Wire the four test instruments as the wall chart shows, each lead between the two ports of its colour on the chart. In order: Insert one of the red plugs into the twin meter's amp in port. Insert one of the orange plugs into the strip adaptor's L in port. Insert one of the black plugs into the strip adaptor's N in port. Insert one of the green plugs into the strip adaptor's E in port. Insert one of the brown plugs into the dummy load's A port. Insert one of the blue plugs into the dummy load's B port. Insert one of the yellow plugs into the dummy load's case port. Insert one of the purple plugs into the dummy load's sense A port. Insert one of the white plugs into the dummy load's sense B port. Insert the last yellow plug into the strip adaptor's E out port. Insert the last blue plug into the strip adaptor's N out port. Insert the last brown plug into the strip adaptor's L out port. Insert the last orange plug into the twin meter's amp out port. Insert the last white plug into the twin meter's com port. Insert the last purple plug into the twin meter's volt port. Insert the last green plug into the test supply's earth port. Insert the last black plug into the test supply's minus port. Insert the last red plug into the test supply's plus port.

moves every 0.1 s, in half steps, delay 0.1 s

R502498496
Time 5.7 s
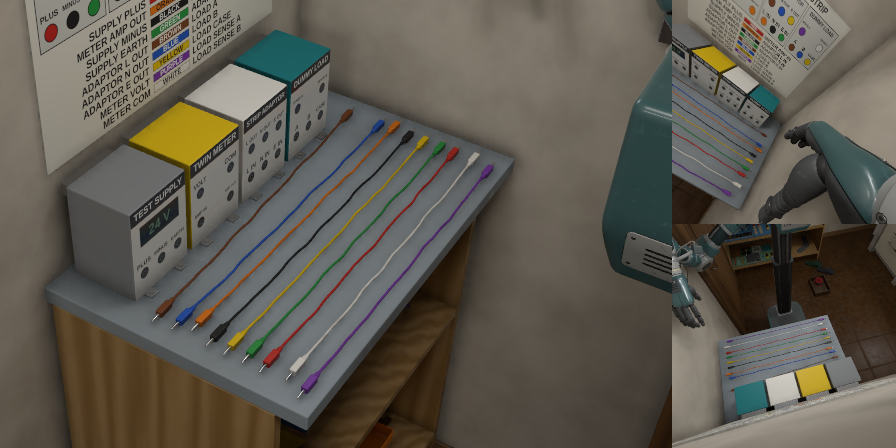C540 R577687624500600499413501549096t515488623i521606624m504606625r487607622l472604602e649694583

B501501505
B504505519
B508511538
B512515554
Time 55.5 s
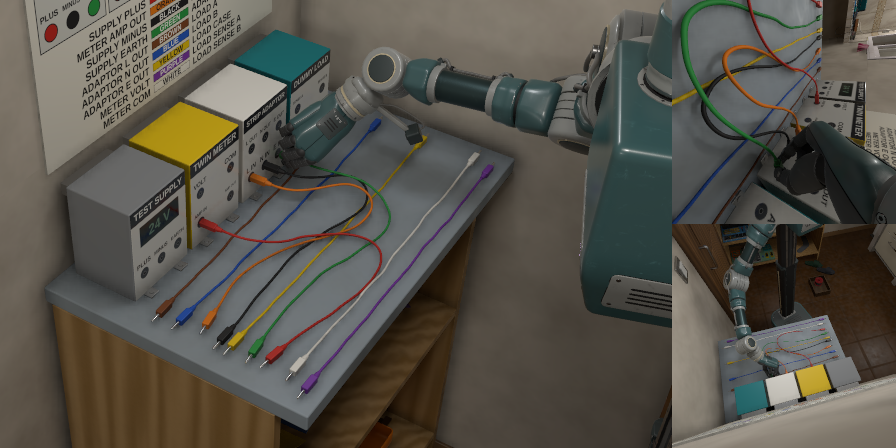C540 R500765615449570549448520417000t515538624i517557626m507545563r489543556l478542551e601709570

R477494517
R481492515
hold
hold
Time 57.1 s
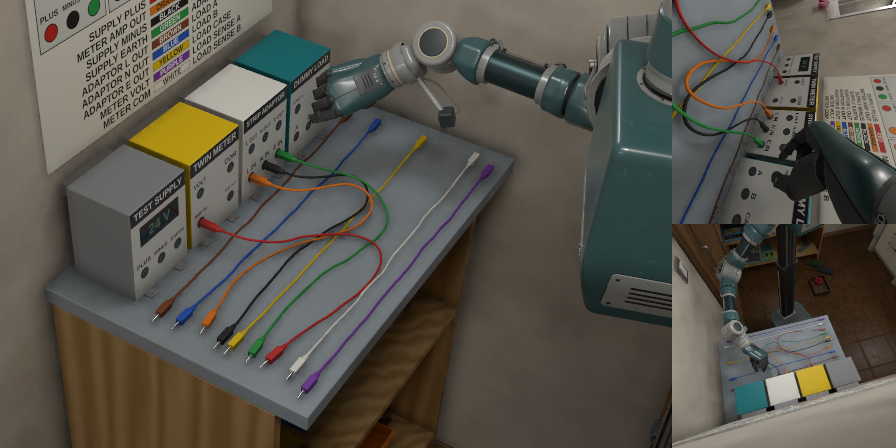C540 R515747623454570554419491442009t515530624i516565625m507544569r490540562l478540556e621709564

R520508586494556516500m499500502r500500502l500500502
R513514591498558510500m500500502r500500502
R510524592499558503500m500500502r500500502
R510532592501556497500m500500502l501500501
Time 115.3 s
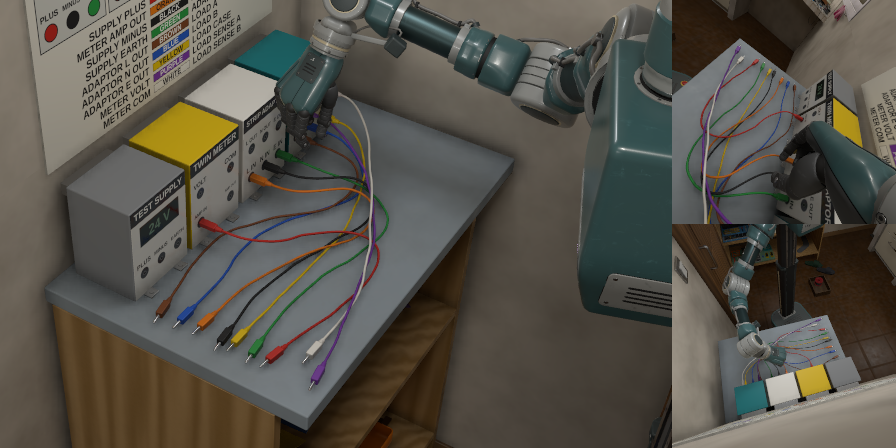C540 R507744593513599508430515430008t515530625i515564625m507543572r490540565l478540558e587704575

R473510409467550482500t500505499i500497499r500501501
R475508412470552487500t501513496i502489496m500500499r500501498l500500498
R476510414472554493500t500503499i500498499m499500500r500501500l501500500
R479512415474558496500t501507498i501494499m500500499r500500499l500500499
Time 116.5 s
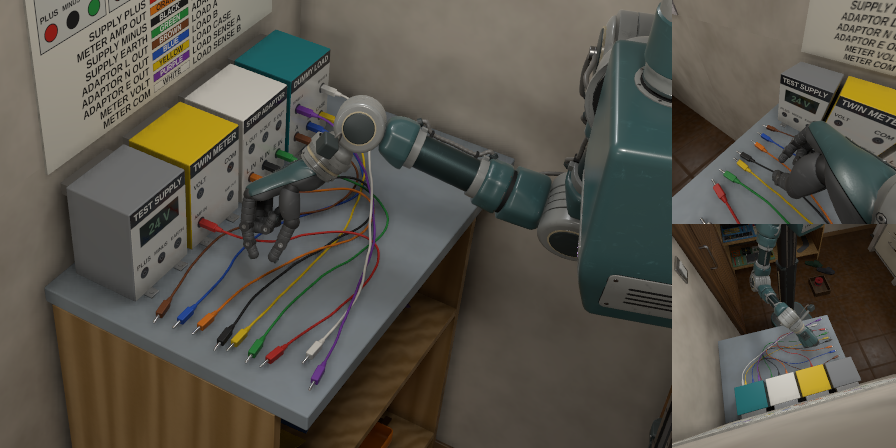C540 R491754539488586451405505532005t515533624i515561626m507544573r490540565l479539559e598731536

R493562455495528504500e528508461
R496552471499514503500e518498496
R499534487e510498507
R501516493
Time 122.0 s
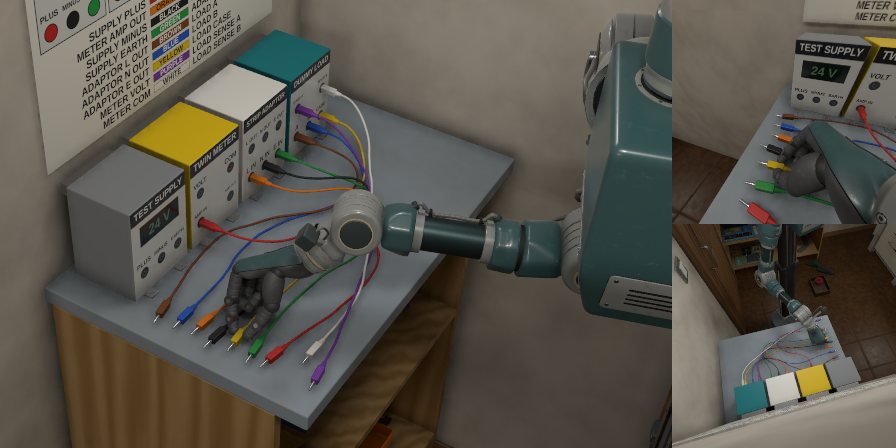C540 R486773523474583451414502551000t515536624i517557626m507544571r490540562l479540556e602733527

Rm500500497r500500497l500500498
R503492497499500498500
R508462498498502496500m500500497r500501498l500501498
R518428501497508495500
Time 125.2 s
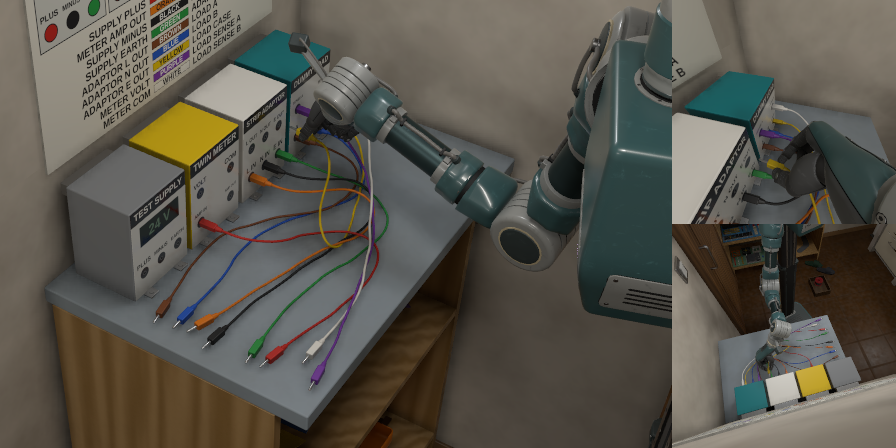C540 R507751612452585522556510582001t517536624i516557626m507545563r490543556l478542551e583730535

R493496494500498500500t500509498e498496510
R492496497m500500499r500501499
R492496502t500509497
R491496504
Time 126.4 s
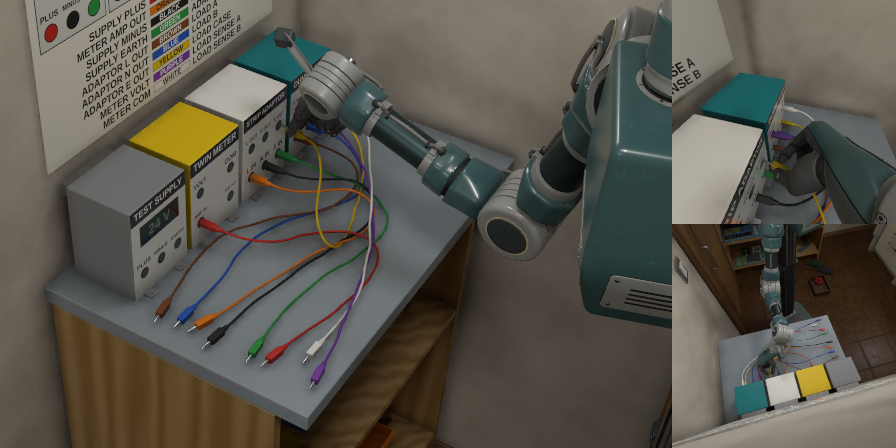C540 R501751614452585522556510582000t514536624i516557626m507545563r490543556l478542551e578728538

Rt504518493i503482492
Rt504519493i503481492
hold
R498498496
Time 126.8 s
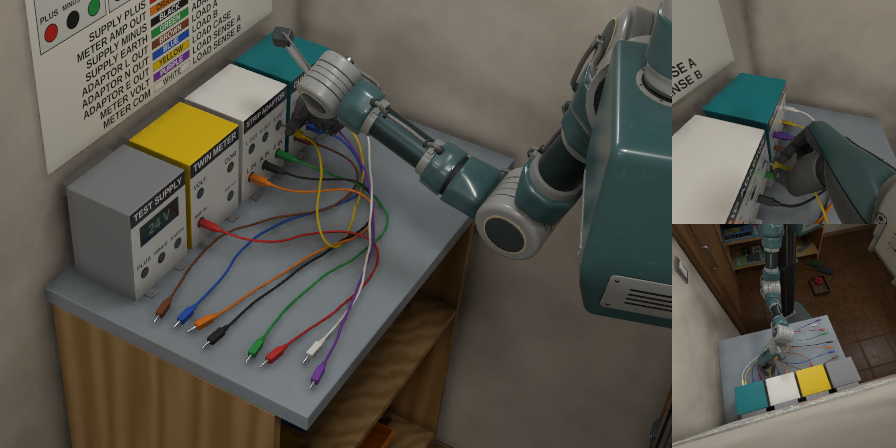C540 R501751614452585522556510582000t515536624i516557625m507545563r490543556l478542551e577728538

R506498493
R510500489
R509500487t503518493i503482493
R504498489t502512496i502488496
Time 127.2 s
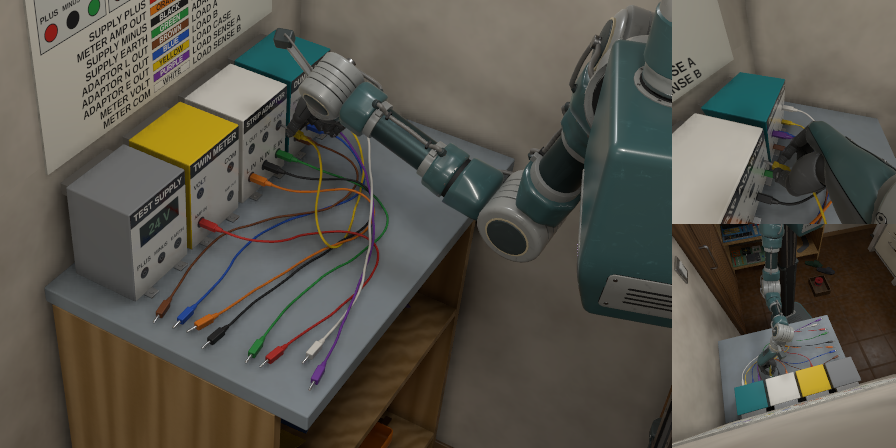C540 R502751613452585522556510583000t516536624i516557625m507545563r490543556l478542551e579729537

R497496495t502508497i502492497
R493498499
R490498502i501491497
R491498504
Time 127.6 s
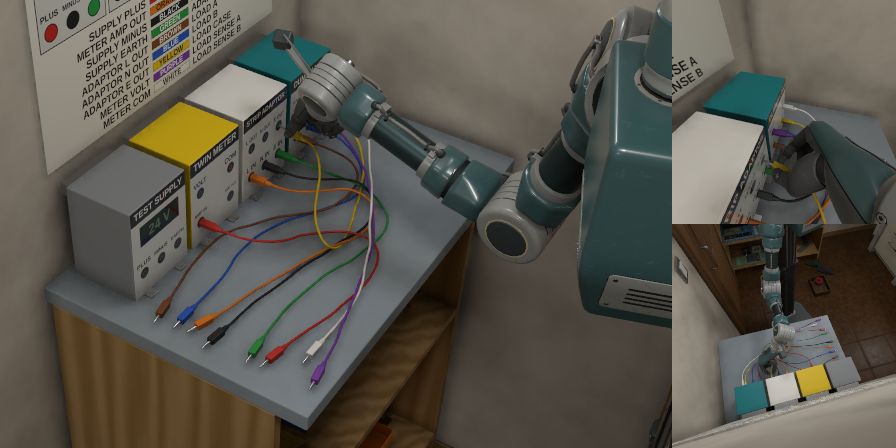C540 R500751613452585522556510583001t516536624i517557625m507545563r490543556l478542551e578729537

R491498504
R492498502
Rt502510497i502490496
Rt502512497i502487496
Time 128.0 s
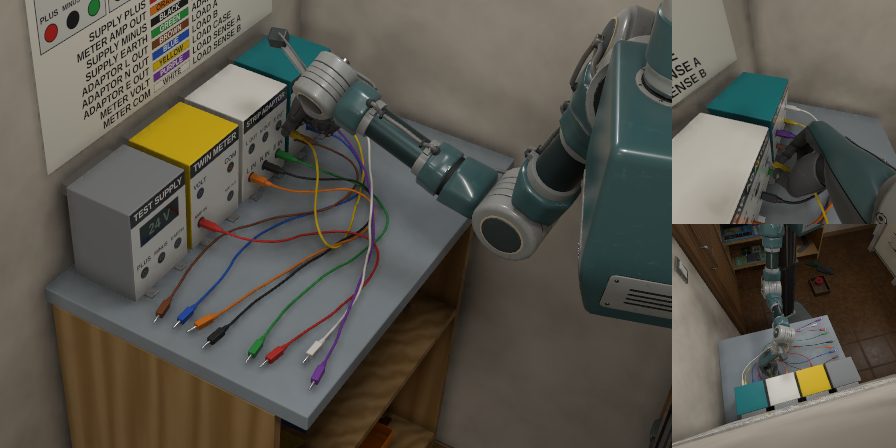C540 R499751614452585522556510582000t515536624i516557625m507545563r490543556l478542551e576728538

Rt503514496i503486495
Rt503516495i503484494
Rt504517494i503481492
Rt504518493i503480491
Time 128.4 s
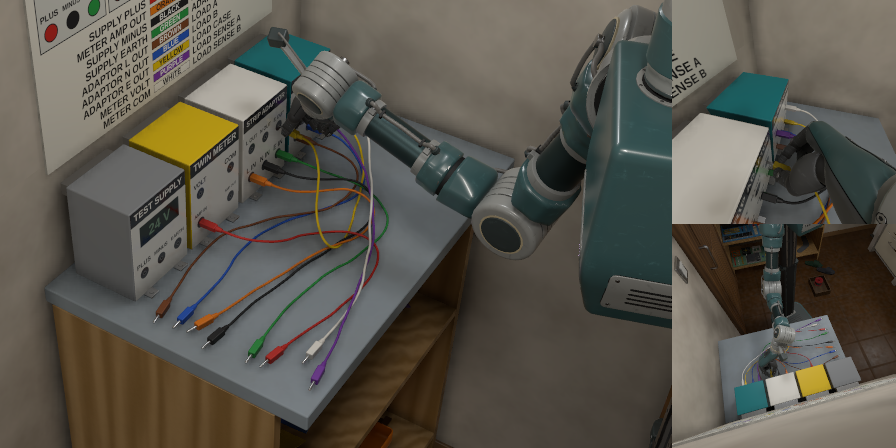C540 R499751614452585522556510582000t515537624i516557625m507545563r490543556l478542551e576728538

Rt505524490i505475488
R496498500t505529486i506470484
R492498502t505530486
R486498502500498500500
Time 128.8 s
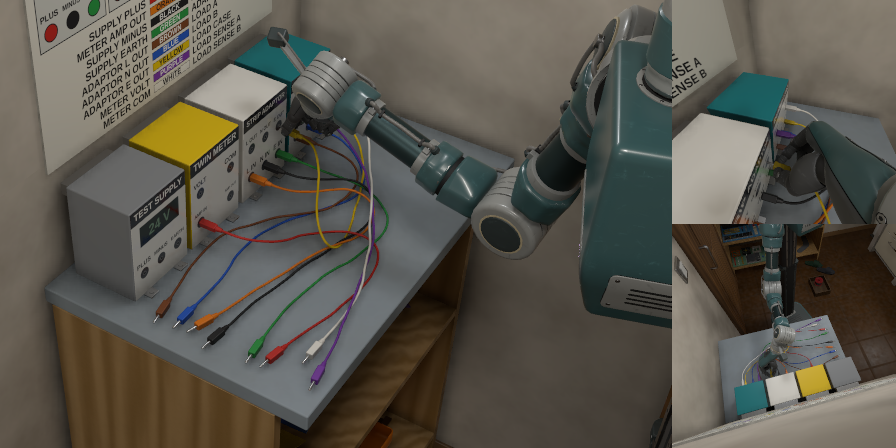C540 R499751614452585522556510582000t515537624i516557625m507545563r490543556l478542551e576728538

R482500504t506529486
R478500504
R475498503
R472500502
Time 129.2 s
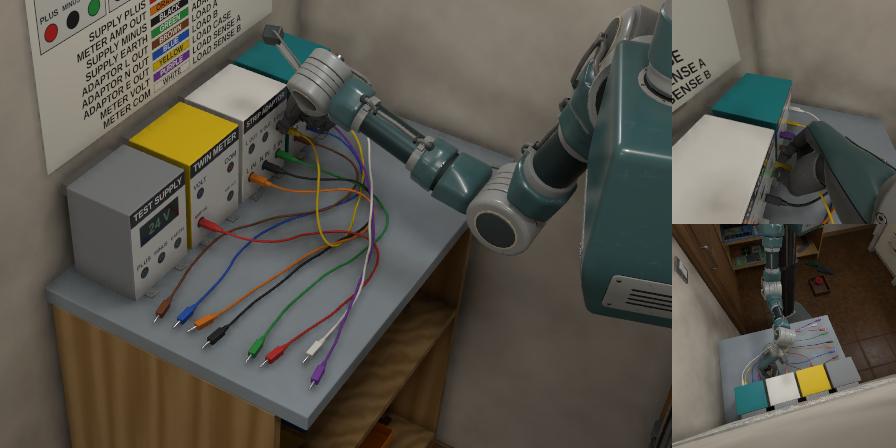C540 R497750615453586522556510582000t513539623i516558625m507545563r490543556l478542551e574727539

R471500500
R474500497t506528487
R475500494
hold
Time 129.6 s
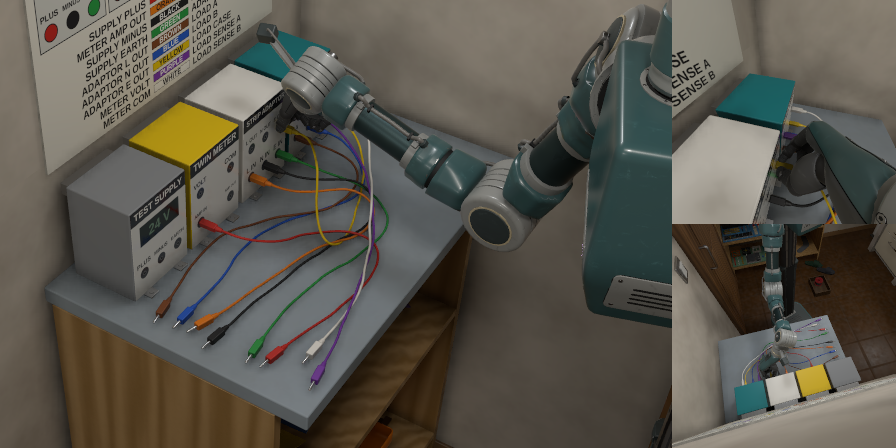C540 R496750616453586522556509582000t511541622i516560626m507545563r490543556l478542551e571726540

hold
R492500493
R502500490t506519492i505473489
R504500489t501507497i501490497
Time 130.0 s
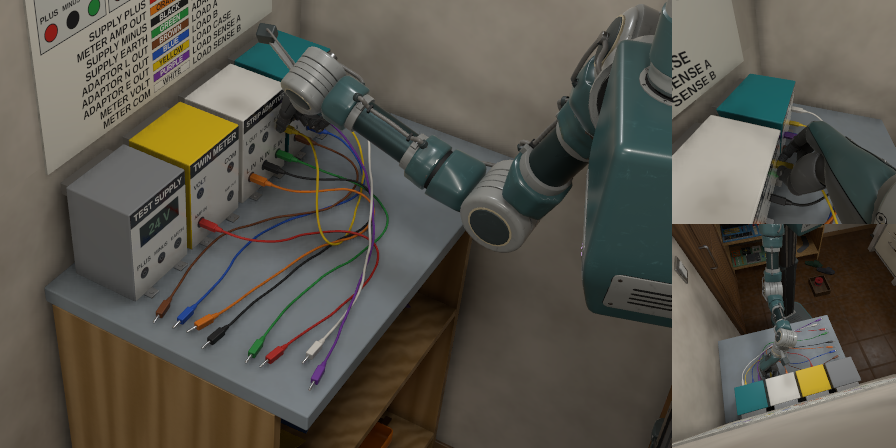C540 R496750616453585522556509582000t512541622i516561626m507545563r490543556l478542551e572727539

R505494487t499500500i500501500e512502503
R509468481500494500500t499499500e514502507
R516442468500488500500t499497500i500499499e520504506
R515448436501470502500t499496500i500499499e542514492
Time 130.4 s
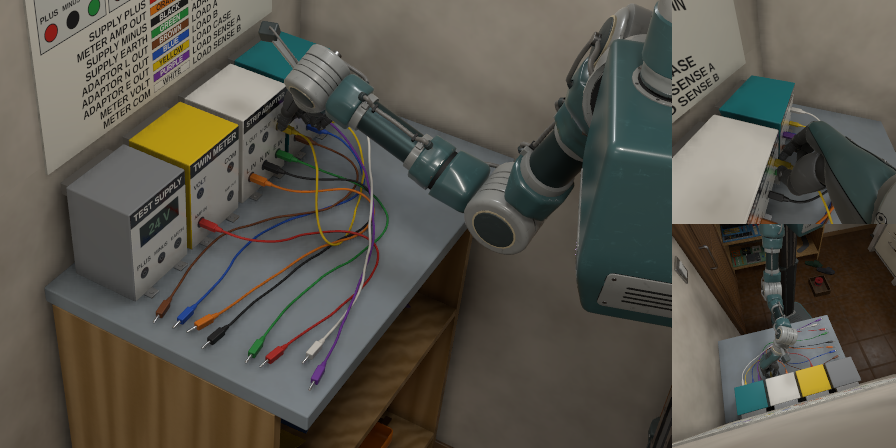C540 R497744612452585520552509585000t511541622i515563626m507545562r490543556l478542551e575728539

R509476408503454501500t502492501i500502499m500499505r500498503l500499501e566520481
R496500394504444500500t503492502m500499504r500499503l501498505e571518478
R483510396504442500500t503493502m500499507r500498506l500499504e564512486
R472516405503442501500t502496501r500499504l500499503e552504498
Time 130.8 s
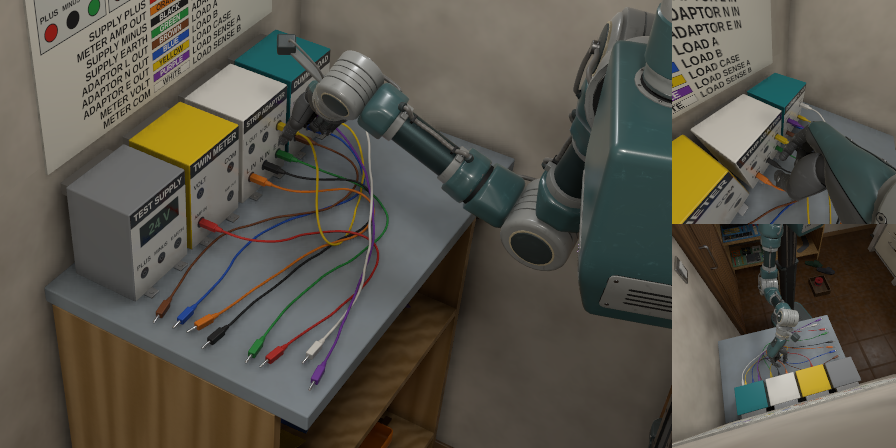C540 R496742591447585504519507598007t513532624i515565625m507544567r490542560l478540555e589731535

R464516413503442501500i500499500m499501504l500500502e542498509
R461512419503440501500t501499500m499500502r500500502
R459512420501440502500m500500502r500500502l501500502
R457512421502440504500m500500502r500500502
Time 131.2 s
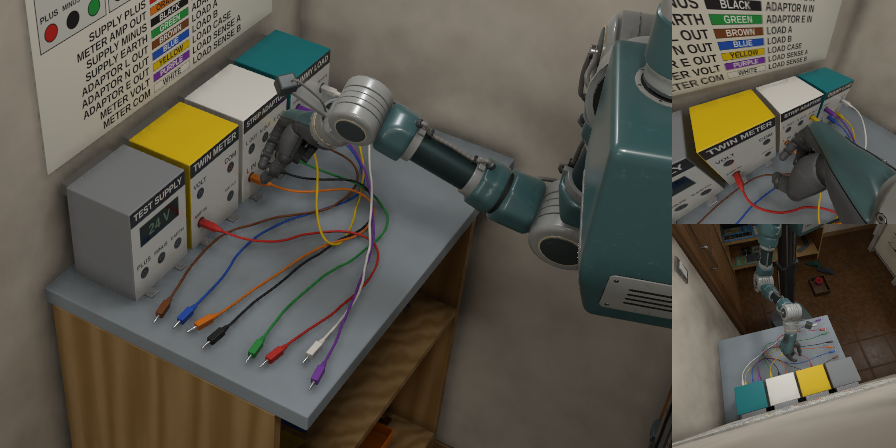C540 R489745576449585486482506598009t515530624i516564625m506544571r490541563l478540557e594731537

R454512420502440504500t501501500i500498500m500500503r500499503l501499503
R452514419502440504500t501506499i501494499m500500501r500499501l500500501
R449518418502442504500t500501500i500499500m500500501r500500501l500500501
R449530413502442504500t500507498i500494498
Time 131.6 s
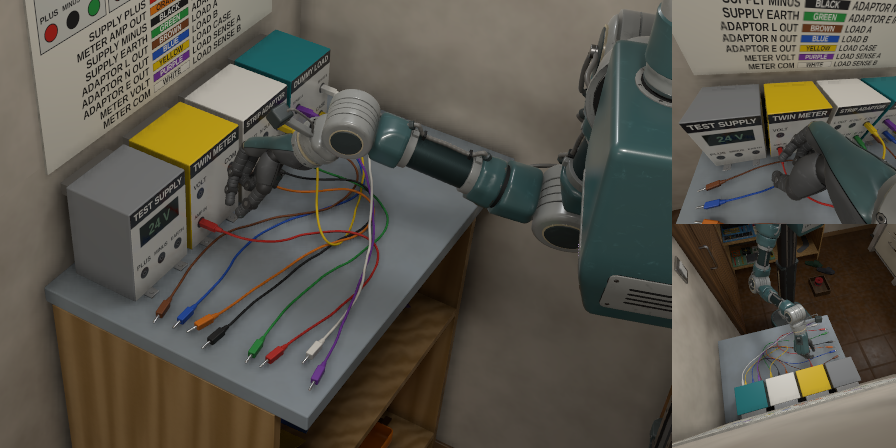C540 R480749558458584466443504582004t515533624i516561625m506544574r490540566l479539559e595728543

R452542414502444504500t499498501i499502501
R461556430501450502500
R473566451499462503500t500496501
R487562471499478503500i500501500
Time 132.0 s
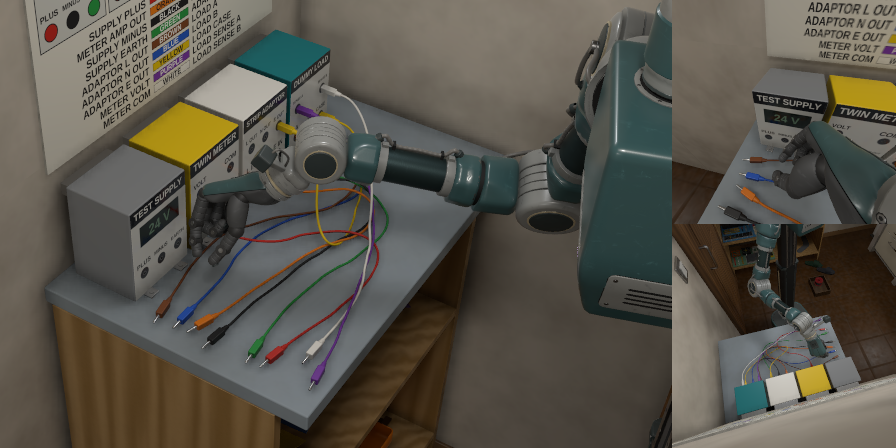C540 R471761541473584453415503553006t515532625i515562626m506544574r490540566l479539559e588725549

R494552483501490502500
R498530490
R499514494500500500500
hold
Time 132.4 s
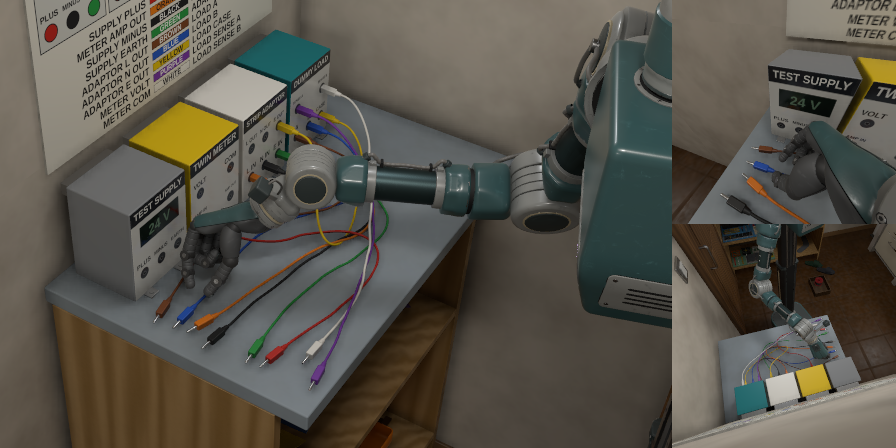C540 R470768539475584451413502549007t515531624i515562625m506544574r490540566l479539559e587726548

hold
hold
R500506500
R500514500
R501518497
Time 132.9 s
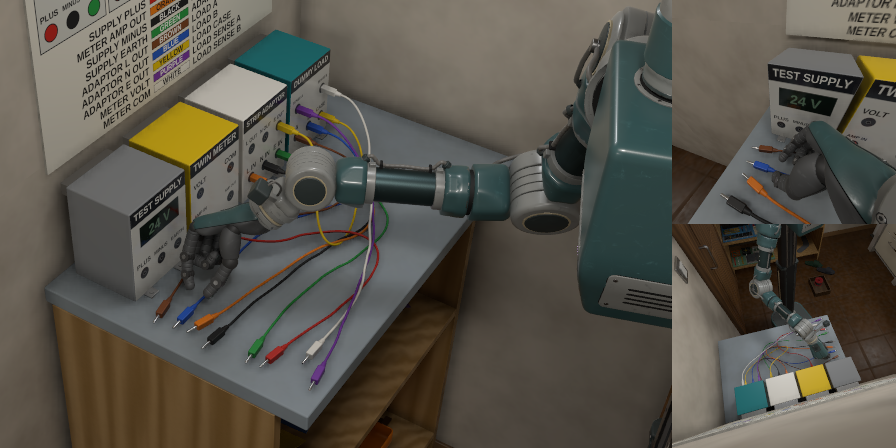C540 R470769539475584451413502550007t515531624i515562625m506544574r490540566l479539559e587726547

R499516494
R494510483
R487504473
R486502469
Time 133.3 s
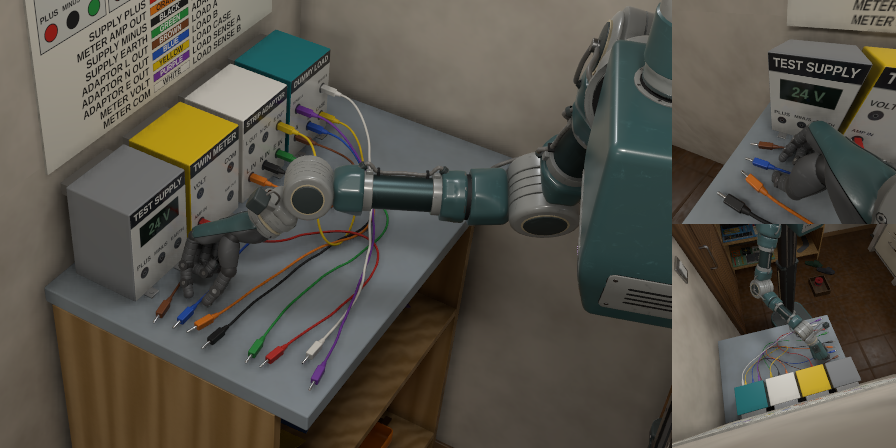C540 R470772538475584451413502550007t515531624i515562625m506544574r490540566l479539559e586726546

R488500475500500500500
R493500485
R499502494
R501502497
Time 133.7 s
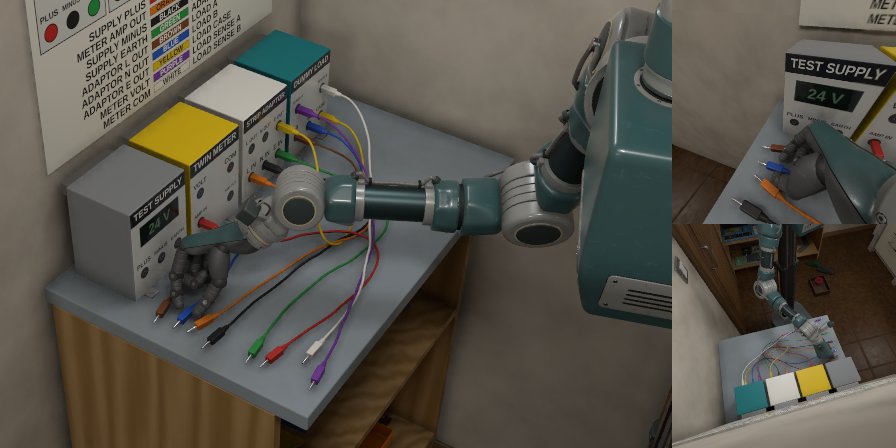C540 R467773533475584451413503549007t515531624i515562625m506544574r490540566l479539559e583727543

hold
hold
Rt500503500i500497500
Rt500505500i500495500
Rt500505500
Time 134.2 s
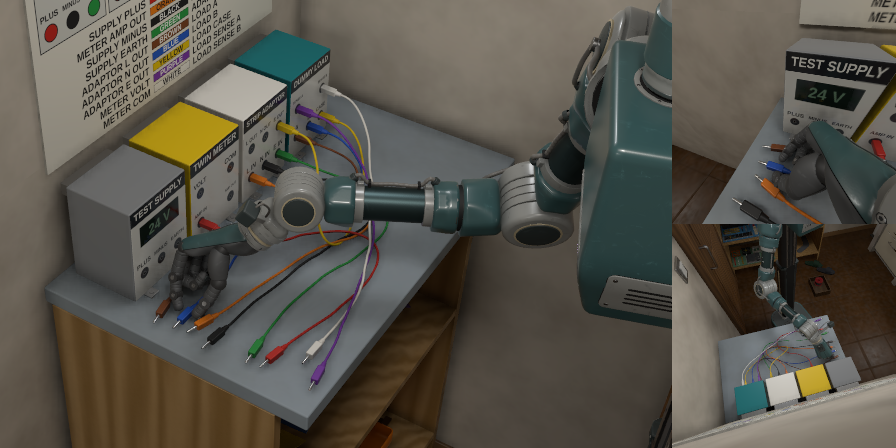C540 R467773533475583451413503550006t515532624i516562625m506544574r490540566l479539559e583728543

Rt500505500i501495500
Rt500502499i500497499
Rt501508497i502491497m500500498r500500498l500500499
Rt501514495i502486494m500500497r500500497l501500497
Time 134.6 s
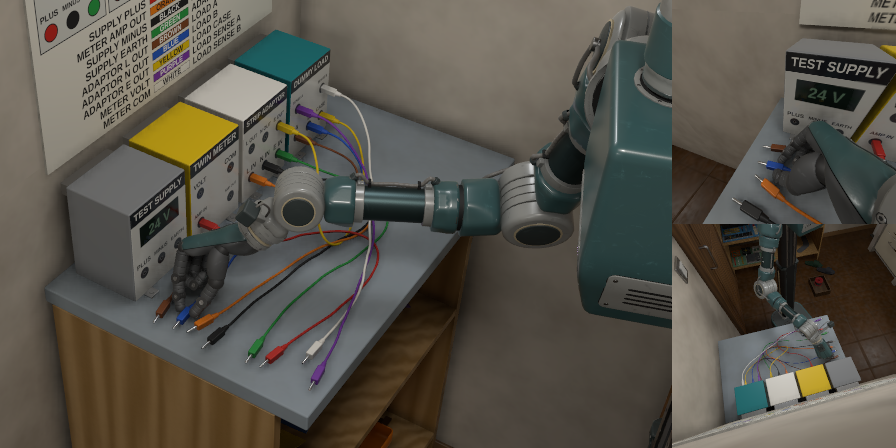C540 R467773533475583451413502550001t515535625i516558626m506544574r490540566l479539559e583728543

Rt502516494i503485494m500500497r500500497
Rm500500497r500500497l501501497
Rm500500497r500500497
Rm500500497r500500497l500500498
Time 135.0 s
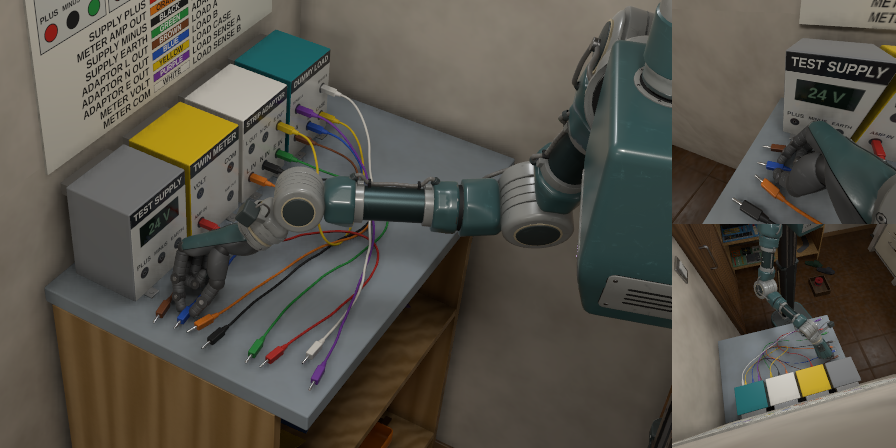C540 R467773533475583451413503550000t515536624i517557625m506544570r490540562l479540556e583728543

Rm500500497r500500497l500500498
hold
R503492497t502515495m500500497r500501497l500501498
R508462498499504498500
